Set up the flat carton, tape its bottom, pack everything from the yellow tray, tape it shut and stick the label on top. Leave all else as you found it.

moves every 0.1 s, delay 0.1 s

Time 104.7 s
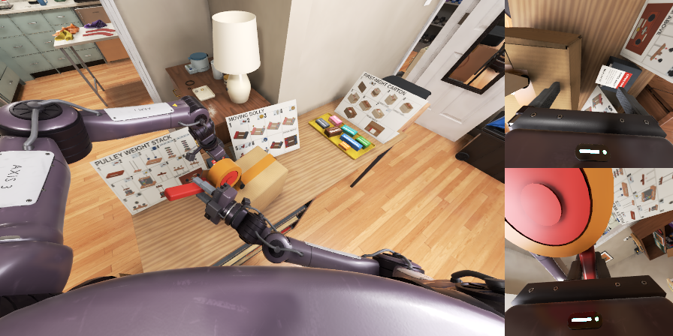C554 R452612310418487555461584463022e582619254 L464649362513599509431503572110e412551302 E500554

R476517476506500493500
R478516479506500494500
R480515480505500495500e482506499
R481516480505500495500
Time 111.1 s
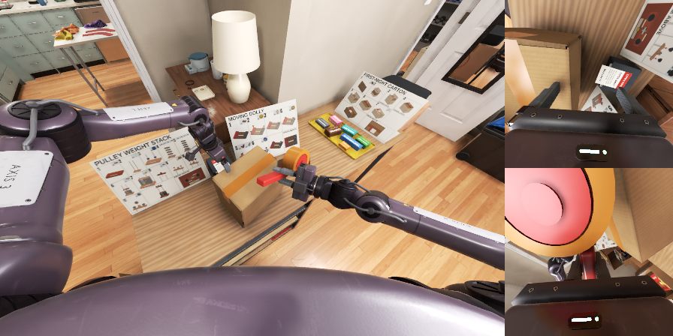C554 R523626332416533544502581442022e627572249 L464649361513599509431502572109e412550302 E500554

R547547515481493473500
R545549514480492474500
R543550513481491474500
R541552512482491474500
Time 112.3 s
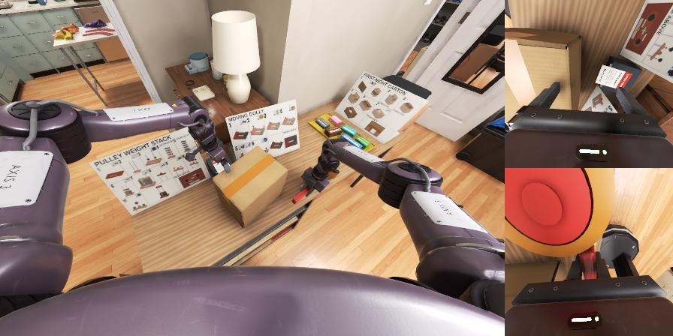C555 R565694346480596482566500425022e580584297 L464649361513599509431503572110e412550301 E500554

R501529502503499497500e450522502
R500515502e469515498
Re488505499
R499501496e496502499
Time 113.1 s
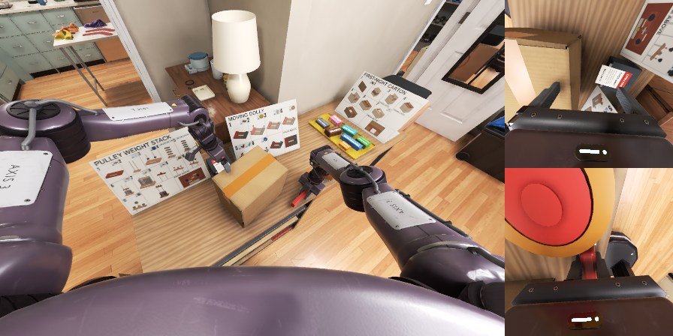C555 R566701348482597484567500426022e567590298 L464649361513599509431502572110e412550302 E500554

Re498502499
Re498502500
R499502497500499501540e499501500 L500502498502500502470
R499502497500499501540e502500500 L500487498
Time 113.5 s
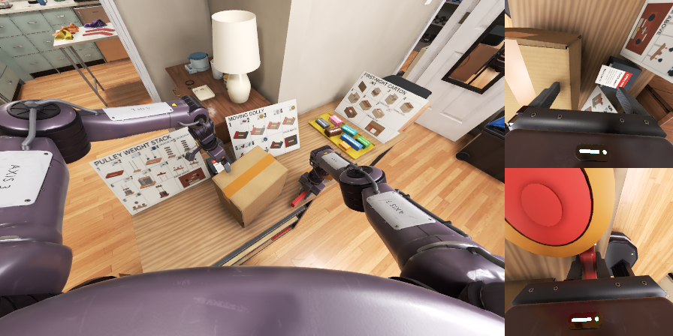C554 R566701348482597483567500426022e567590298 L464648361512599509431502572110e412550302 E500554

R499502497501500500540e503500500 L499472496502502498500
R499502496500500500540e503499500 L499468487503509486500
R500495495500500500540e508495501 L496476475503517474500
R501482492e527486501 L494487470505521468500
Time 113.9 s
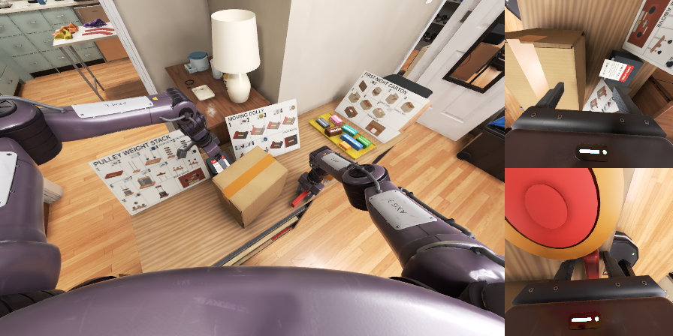C555 R566702347482597483567500426064e570588297 L463637355532594510442511581080e397547291 E500554

R498464495500502502500 L494496469508521466500
R493449493499508512500 L496500471511520465500
R486442490498516523500 L496501473513518464500
R482442488495520530500 L495502472515516464500
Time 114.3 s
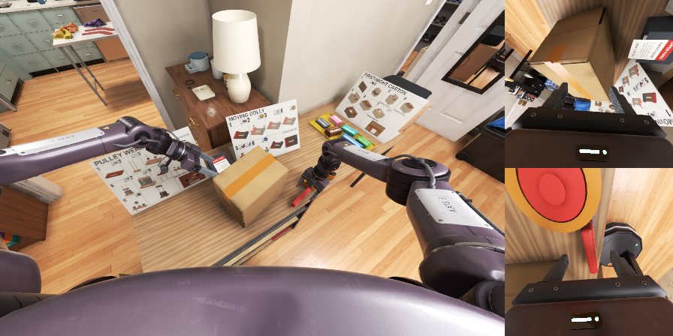C555 R563682346464592486556510418080e597577292 L462637343577564506478518596080e382557273 E500554

R479447485493521533500 L492502471516514465500
R476450483490520534500 L490502472514510470500
R475450483488519535500 L490503476511507477500
R475449482486517536500 L493502486506503488500
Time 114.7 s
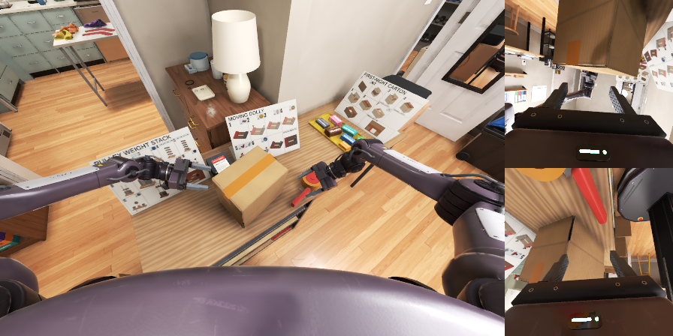C555 R553659340422562493521516404080e612579277 L458638333597524501499502600080e379567266 E500554

R476449481485514535500 L498501494
R480454482487510529500 L501500498500500499500
R485464484489506521500
R491480490494503512500
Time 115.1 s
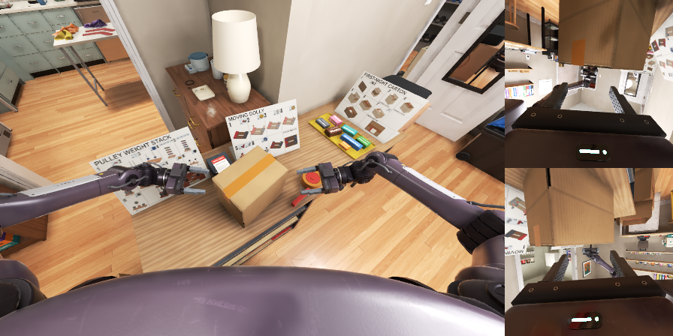C555 R544640333403525499501502400080e617584264 L457638331598521501499501600080e379568266 E500554

hold
R498499498
hold
L500499499
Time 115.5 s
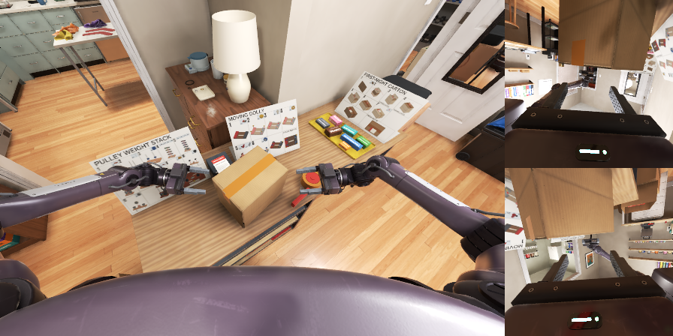C555 R543638332402521500500500400080e618584263 L457638331598521501499501600080e379568266 E500554

hold
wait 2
R499500498 L499499498
hold
hold
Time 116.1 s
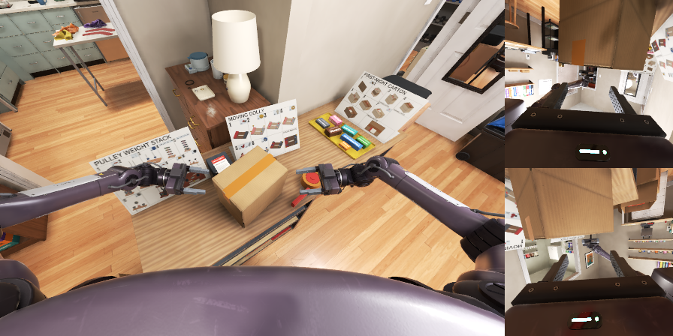C555 R543638332402521500500500400080e618584263 L457638331598521501499501600080e379568266 E500554

hold
B500498503
B501491511
R500499499 B503482521
B505473531
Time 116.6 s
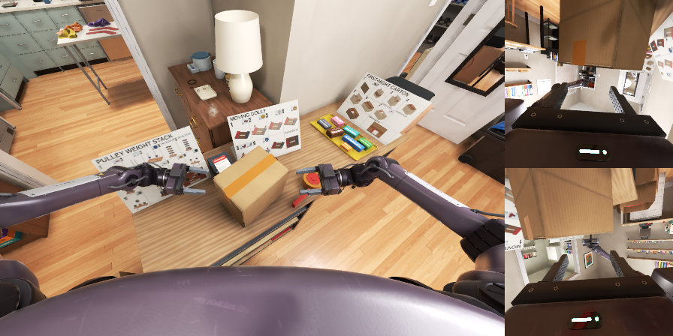C554 R544638332402521500500500400080e619584263 L458638331598520501499501600080e380568266 E500554

B507465540
B508457549
B510451557
B511447562
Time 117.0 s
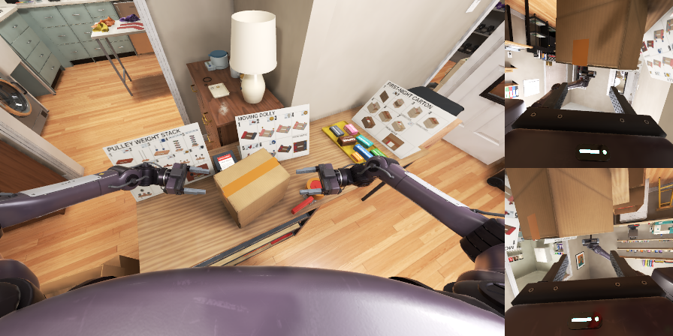C554 R543638332402521500500500400080e618584263 L457638331598521500499501600080e379568266 E500554

B512443567
B513440571
B513439573
B513439572
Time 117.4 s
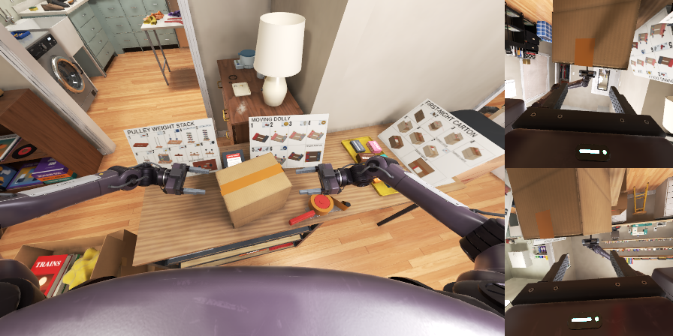C554 R543638332402521500500500400080e618585263 L457638331598521501499501600080e379568266 E500554

B513440570
B513442568
B511446564
B510451558
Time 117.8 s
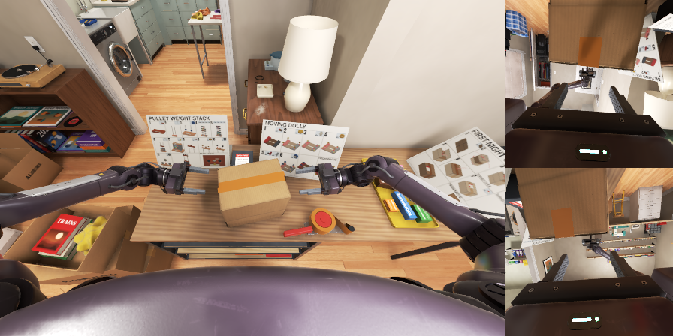C555 R543638332402520500500500400080e617584263 L457638331598521501499501600080e378568266 E500554

B508458550
B507465542
B505472533
B503480523
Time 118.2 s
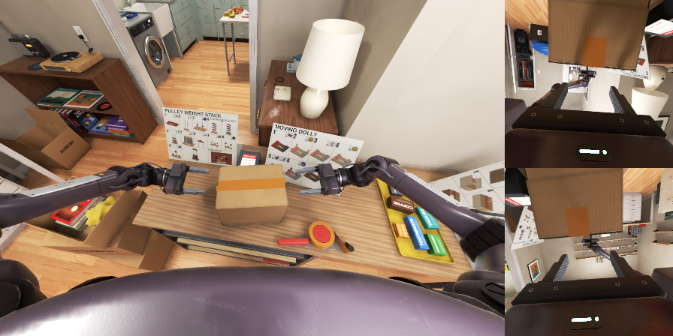C555 R542638332402520500500500400080e617584263 L456638331598521501499501600080e378568265 E500554

B502489512
R498498498500500500500
hold
hold
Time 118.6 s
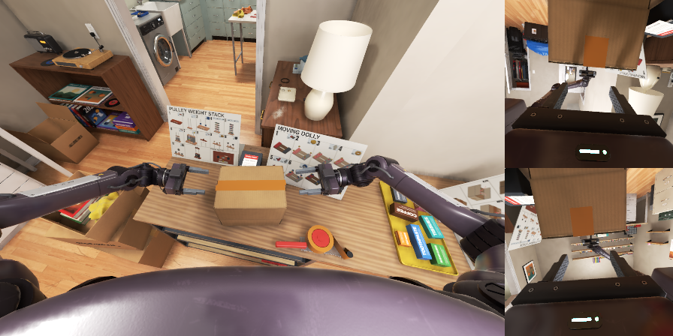C555 R543638332402520500500500400080e617584262 L457638331598521501499501600080e378568265 E500554

hold
hold
hold
R501501499 L501501499
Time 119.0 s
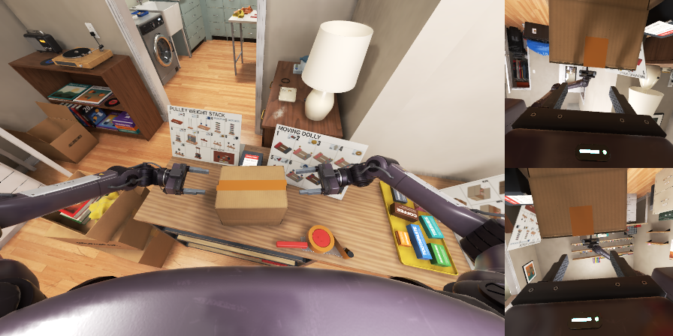C555 R543638332402520500500500400080e618584263 L457638331598521501499501600080e379568266 E500554

R500507499e499509503 L500507499e501509502
R499515498e499518502 L499516499e501518501
R499522498e498522503 L499522499e502523502
R500524499e497521504 L500524499e503523503
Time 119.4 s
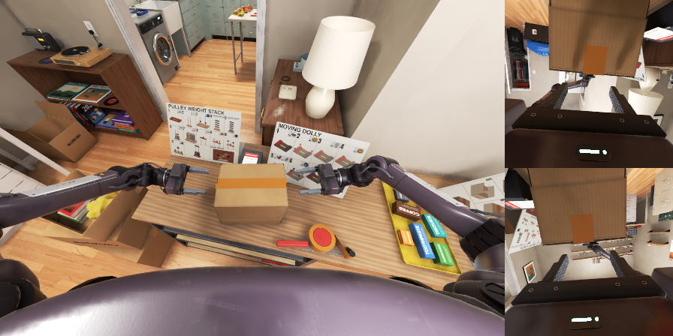C555 R543639332402520500500500400080e618585263 L457639331598521501499501600080e379569266 E500554

R500522499e497521504 L500522499e502523503
R500518499e499520502 L500518499e501520501
R500511498e501517500 L500511498e499516500
hold
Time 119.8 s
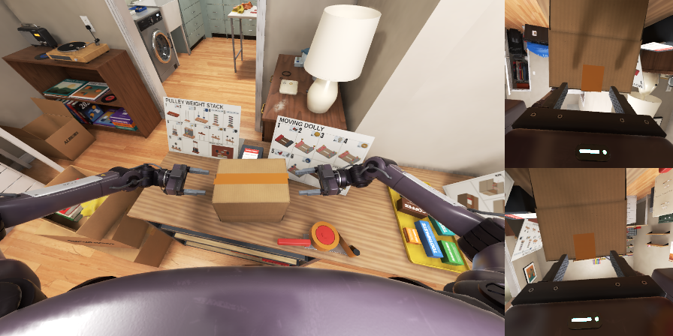C555 R543639332402520500500500400080e618585263 L457639331598521500499501600080e379568266 E500554

hold
R500499499
hold
hold
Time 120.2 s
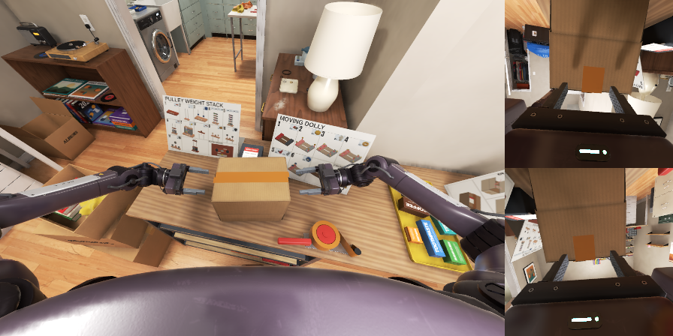C555 R543638332402520500500500400080e618585263 L457638331598521501499501600080e379568266 E500554

R503509500 L497509501
R506520501 L492521502
R507533504 L490534504
R506540505 L491540505501500500500
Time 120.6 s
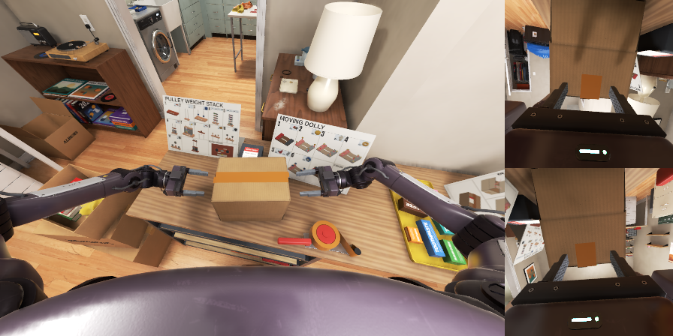C554 R545647334402520500500500400080e614586268 L454647333598521501499501600080e382573269 E500554

R496530504 L501530503
R487514501500499499500 L512514501
R490504498 L511504498
R497500497
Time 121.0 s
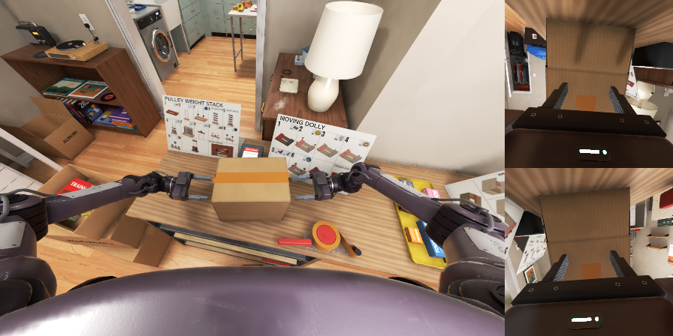C555 R542656334402521498502500400080e609589273 L456656333598520500499500600080e386579271 E500554

hold
hold
hold
hold
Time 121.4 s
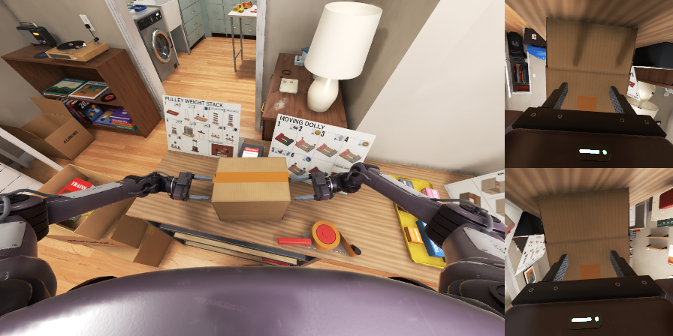C555 R542656334402521499501500400080e609589273 L456656333598521501499500600080e386579272 E500554

R500499499
R500499500
hold
R499499499
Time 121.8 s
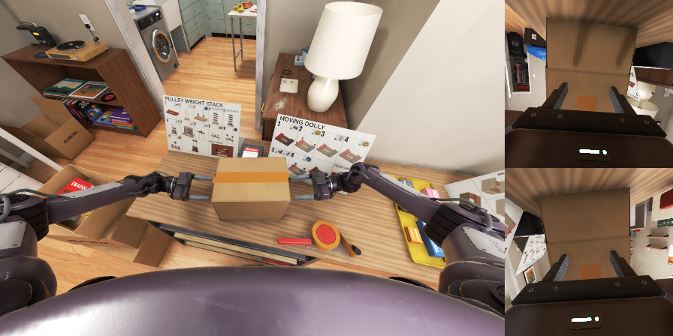C555 R542656335402521499501500400080e608589273 L456656333598521501499500600080e386579272 E500554

hold
hold
R495499498 L505499499
R490499498501501500500 L510500499
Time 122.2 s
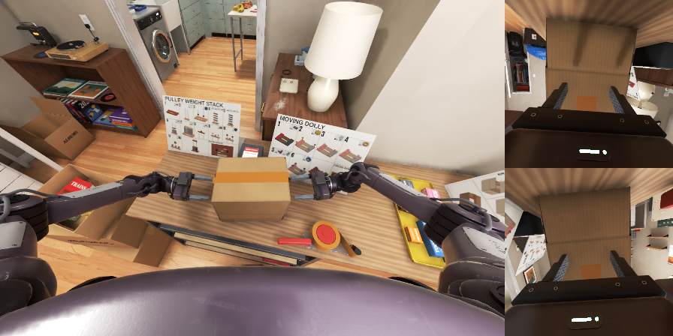C555 R541656335402521499501500400080e608589273 L457656333598521501499500600080e386579272 E500554

R485499497 L515500499
R484499497 L517499499
R485499498 L515499499
R489497498501500500500 L510498499502499500500
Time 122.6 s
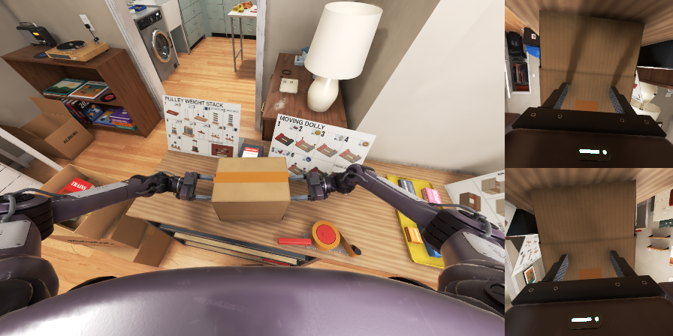C555 R535656334402521500501500400080e608592271 L464656334598521501499500600080e387580273 E500554

R494488499507500500500 L505489499507499500500
R495479497514499500500 L503478499514500500500
R494473497521498501500 L503472500521500500500
R494472497526498501500 L502471500526499500500
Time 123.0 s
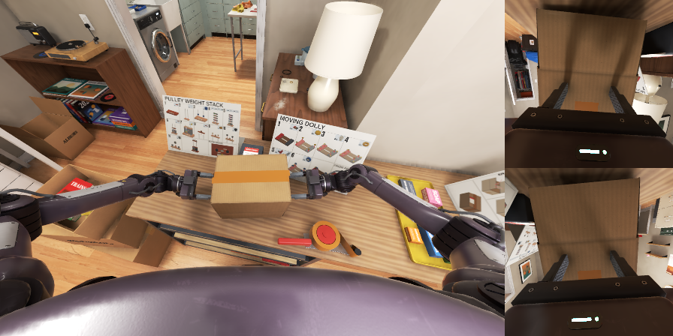C555 R534648335402521504500520402080e613591264 L464649333598521504500481598080e383575270 E500554

R494472497530498500500 L502471500530499500500
R494473498532498500500 L502472501533499500500
R494477498533498500500 L502475501534499499500e492491490
R494482498533498500500 L502480500533499499500e495494494
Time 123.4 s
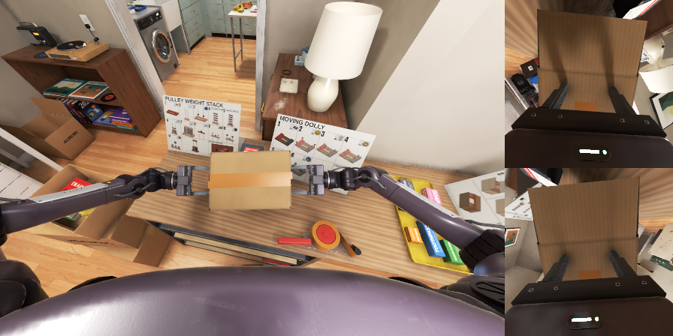C555 R533637335402517512501562422080e619587257 L463638334597518514500438578080e378569264 E500554

R494489498533498501500 L502487500533499499500e498499497
R494494499534498501500 L502492500533499499500
R494498499534499500500 L502496500534500499500
R494499498533499500500 L502497500534500499500
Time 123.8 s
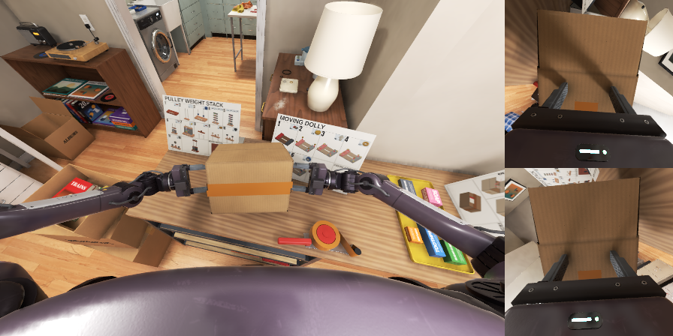C555 R532634336402507518500592462080e620587255 L462635334597509521500408539080e378570263 E500554

R494501498533498500500 L502498499533500500500
R494502499533498500500 L502499499533501500500
R494506500533495500500 L503504499533504500500
R494511500532492499500 L503510499532507501500
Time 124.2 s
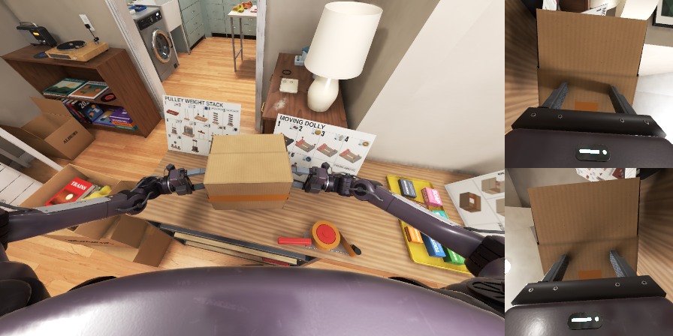C554 R531635336401497515499599511080e617589258 L461636334598499521502401490080e381575265 E500554

R494513501532492497500 L503512500532508502500
R494514500532492496500 L504512500532508503500
R495514499533492496500 L505512498532507505500
R496515499533493495500 L505513497532507506500
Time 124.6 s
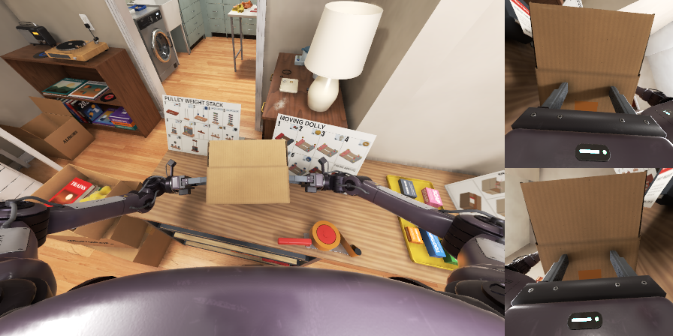C555 R530642336400496501497583556080e612588269 L461642334600498508503417445080e387582271 E500554

R496517499532494494500 L505516498532506506500
R497520499532494493500 L504519498532506507500
R497522500532495492500 L504521498532505508500
R497522500532497492500 L504521499531504509500e517504516
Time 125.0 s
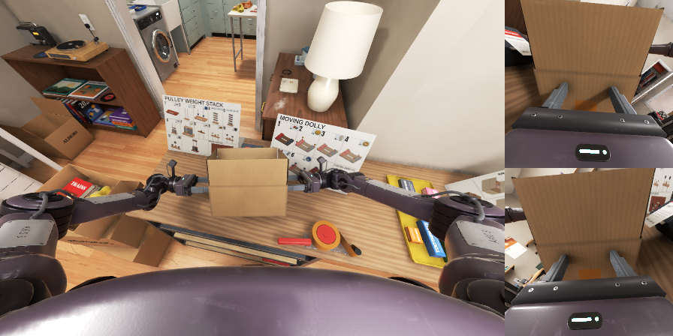C555 R530650336401506492496547588080e608585278 L461651334600507501504452412080e393584277 E500554

R497525499531498493500 L504524498530503508500
R497528499528498493500 L504526498527502508500
R497527500523499494500 L504526498522501507500
R497522500518500495500 L504521499518501505500
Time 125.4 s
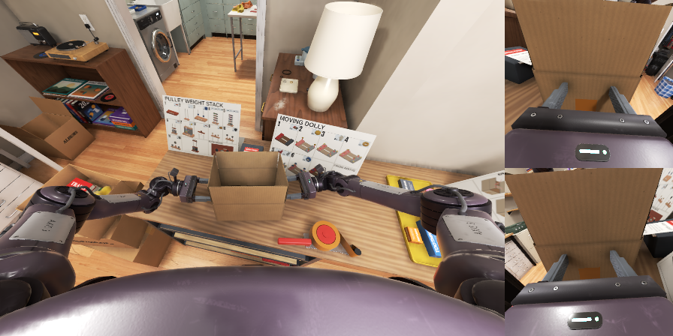C555 R531662337402518493495508600080e604586281 L461663334598519504505491401080e399587281 E500554

R496513499510501497500 L504513498510501503500
hold
hold
R512497499 L489495498502500502475
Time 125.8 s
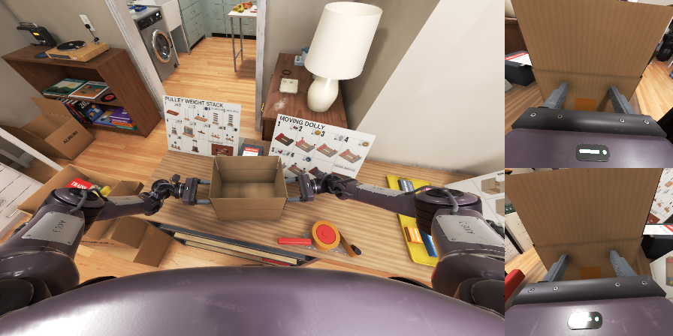C555 R531666337402521495495500600080e603587281 L460666334598521505505500400079e400589281 E500554

R527493497 L477489498505501504500
R533492492 L478480498509502506500
R529492485 L486474496512502508500e478449508
R527493483 L490472496514502510500e470441496
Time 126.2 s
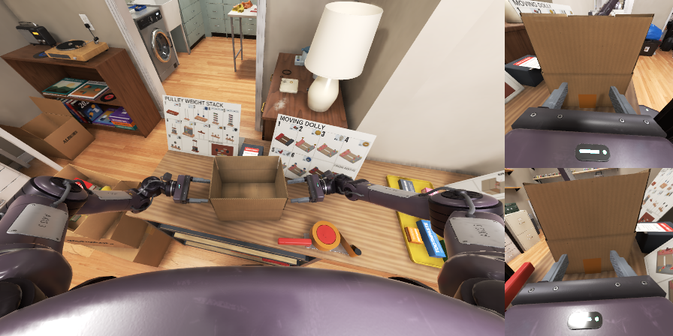C555 R543663333402521496496500600080e610583277 L452658333596528507503513401070e393574283 E500554

R526493483 L492472494514502510500e469449482
R525494479 L497471494514503511500e472457474
R523494475 L502470493514505513500e477462472
R523495474 L505469492515505515500e482468472
